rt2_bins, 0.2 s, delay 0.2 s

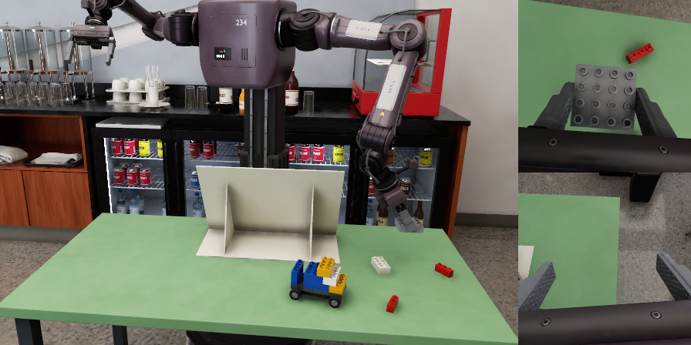R 345 -393 545, 60 27 -75, 46 -89 4, 110. L 173 584 125, -22 49 -85, 92 39 -1, 63. Base. Camera 1428 721 633, -86 -42 -29, -44 90 1

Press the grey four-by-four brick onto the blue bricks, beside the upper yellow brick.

0 128 128 128 128 128 128 0 169 116 137 129 128 119 135 128 128 128
